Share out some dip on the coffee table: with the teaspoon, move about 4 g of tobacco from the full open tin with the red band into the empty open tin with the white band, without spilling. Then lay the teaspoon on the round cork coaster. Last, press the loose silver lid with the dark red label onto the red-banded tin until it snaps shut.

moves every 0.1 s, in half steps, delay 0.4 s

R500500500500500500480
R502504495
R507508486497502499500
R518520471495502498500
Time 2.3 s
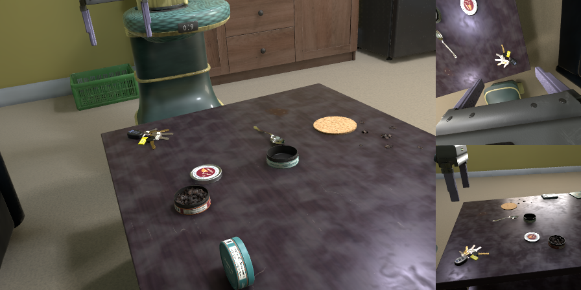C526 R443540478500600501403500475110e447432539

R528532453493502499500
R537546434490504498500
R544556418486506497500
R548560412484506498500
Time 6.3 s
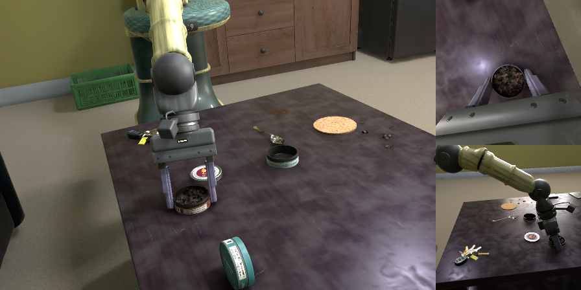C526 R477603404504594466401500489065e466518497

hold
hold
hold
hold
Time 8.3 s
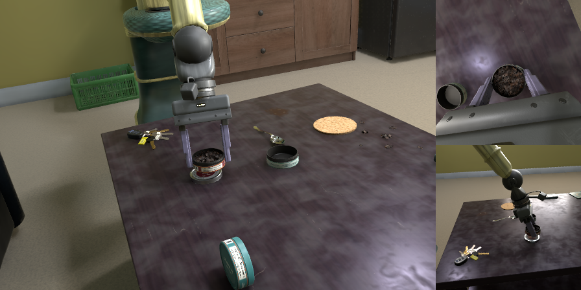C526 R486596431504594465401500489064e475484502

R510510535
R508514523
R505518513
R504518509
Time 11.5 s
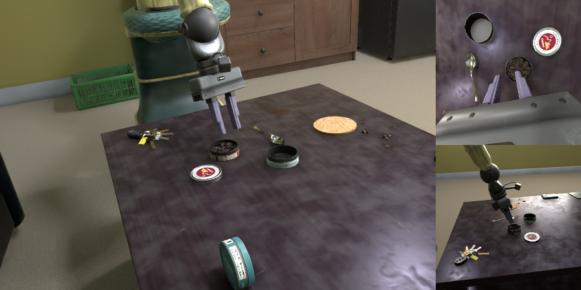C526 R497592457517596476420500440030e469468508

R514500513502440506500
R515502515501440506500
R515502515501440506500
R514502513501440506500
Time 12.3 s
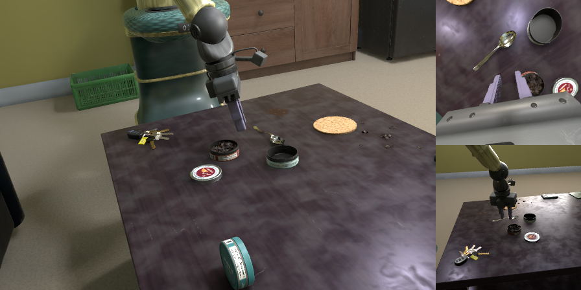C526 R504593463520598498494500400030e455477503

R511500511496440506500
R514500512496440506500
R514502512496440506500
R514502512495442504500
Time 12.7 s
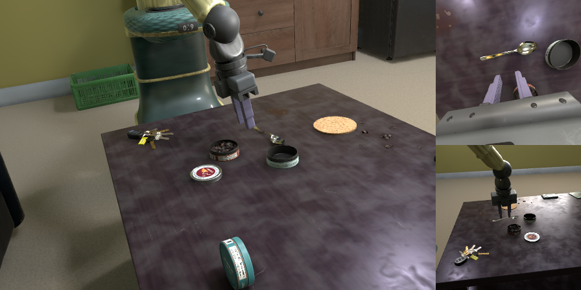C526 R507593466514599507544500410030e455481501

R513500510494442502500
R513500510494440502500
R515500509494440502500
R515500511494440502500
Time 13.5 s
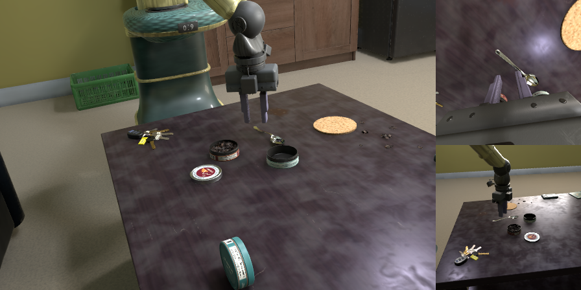C526 R513593471501600506598500481030e460485500

R509500505497464499500
R506502504497474499500e495506498
R503500503497484499500
R503498501
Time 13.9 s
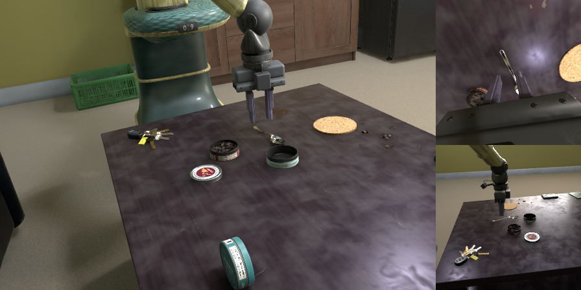C526 R516594472499600502598500522030e462485500

R502498499500498500500
R500500500
hold
hold
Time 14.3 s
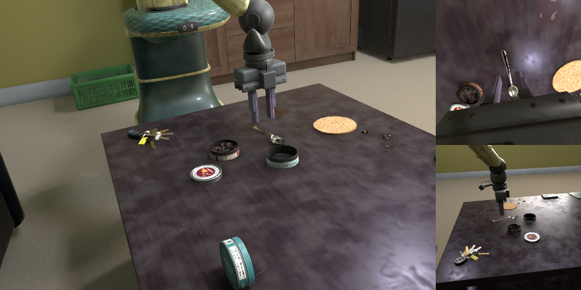C526 R517594473500600500592500539030e462486500

R500506500
R500514500
R499526498
R499534498
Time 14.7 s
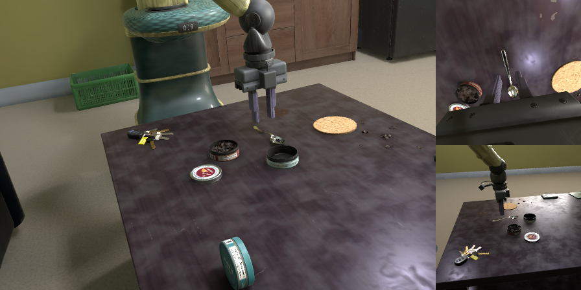C526 R517594473500600500592500539030e462486500

R500536500
R500528500
R500518500
R500510500
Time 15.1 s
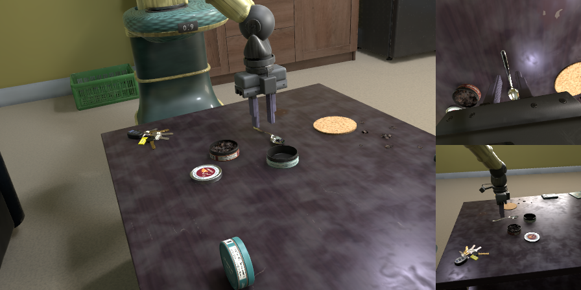C526 R517598473500600500592500539030e462488499

hold
R500502500500500500470
hold
hold
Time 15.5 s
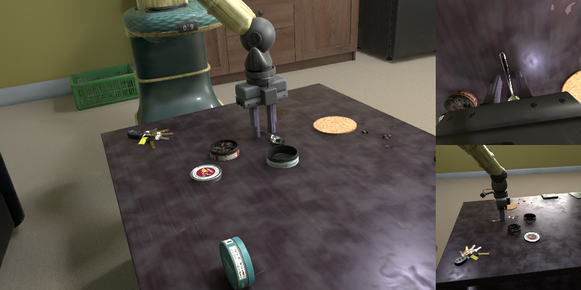C526 R517604473500600500592500539030e464492498

hold
hold
hold
R498490501
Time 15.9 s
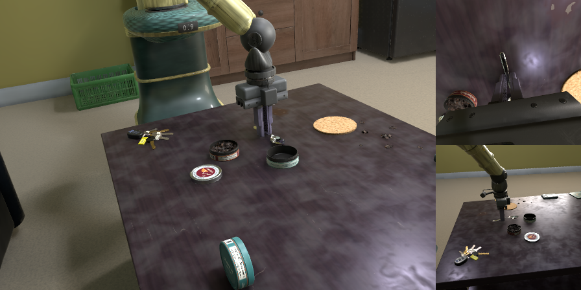C526 R517604473500600500592500539006e464493498

R494476501
R492454501500504500500
R493442503500508500500
R499450507502522499500e489464509
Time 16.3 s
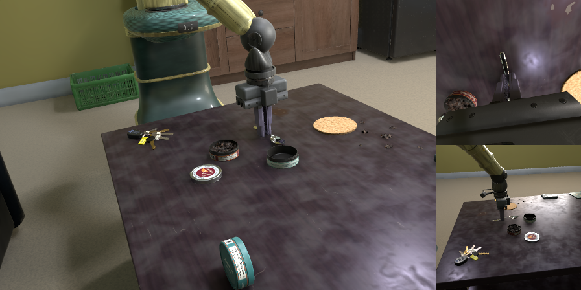C526 R517604473500600500592500539006e464493498

R504470509503540501500e499478507
R510486509504554500500e513486505
R514494507504560500500e521492504
R515498500504562500500
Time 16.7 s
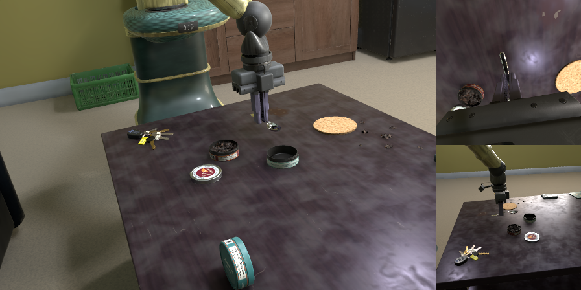C526 R515594473500600500594500534006e461486500

R516500496504564498500
R513498490502564499500
R511500485502562499500
R510498478503562497500
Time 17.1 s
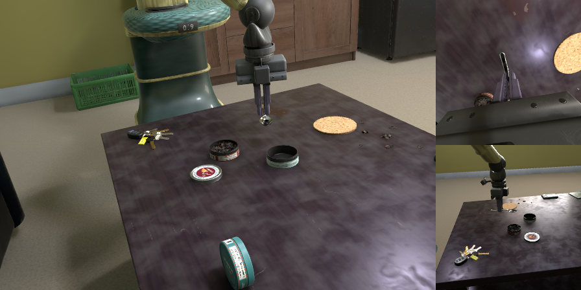C526 R518591475500600503600500493006e463482501

R506498473503564497500
R502498469503564497500
R498500464503562497500
R492500460501564497500
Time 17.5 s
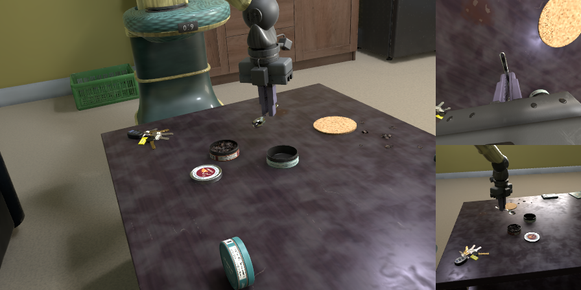C526 R520591473502600504588500453006e468481502

R489500459501564497500
R484498457500564496500
R477498456500562496500
R470498454500562496500
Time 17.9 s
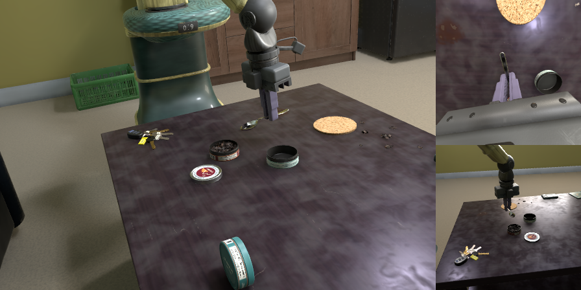C526 R521591465507600504551500414006e469483502

R466498456500562496500e488504497
R463498459499560498500e486504497
R462498462499554498500e488502498
R468500470499542498500
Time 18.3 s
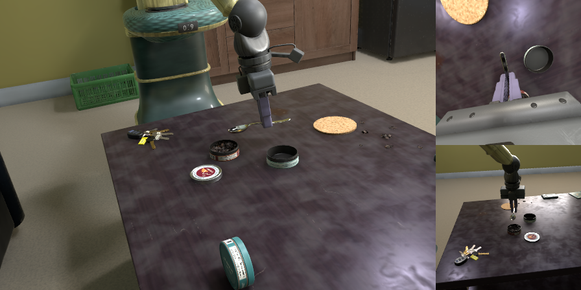C526 R517591456511599500505500400006e469484501

R473498477499534498500
R481498486499524498500
R485498491499514498500
hold
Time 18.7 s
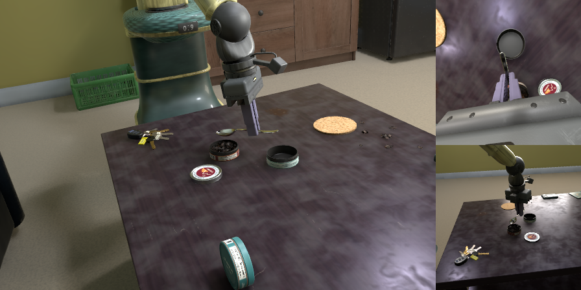C526 R509591447512599495462500407006e466484501

hold
hold
R502496499496500495500
R506492498493500488500
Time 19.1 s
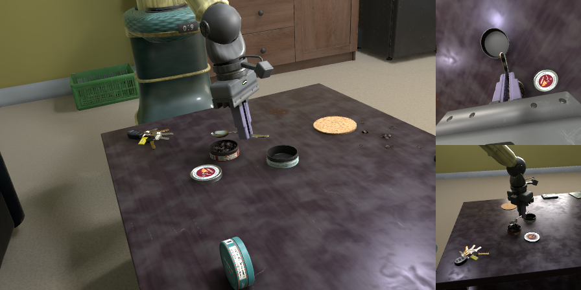C526 R505591444512599493448500414006e465484501

R507482497485500474500
R509476496477500462500
R507468497471500452500
R506468498468500444500
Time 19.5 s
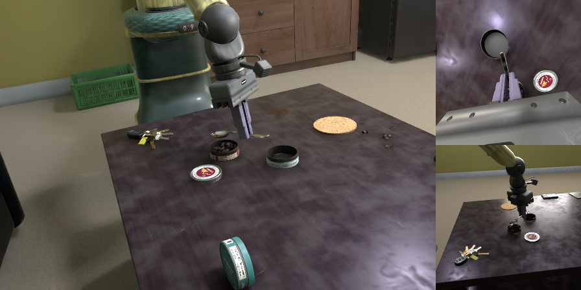C526 R505590444514599492448500414006e464483501

R501468502466500441500
R497472503465498443500
R495476504467500449500
R493480505472500453500
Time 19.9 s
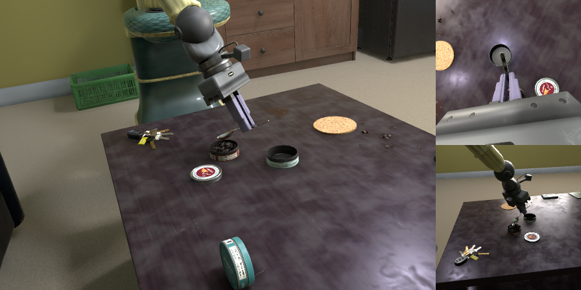C526 R507585443543587474448500414006e449480502

R493486505476500458500
R491496504479500466500
R492508506485500476500
R493518503
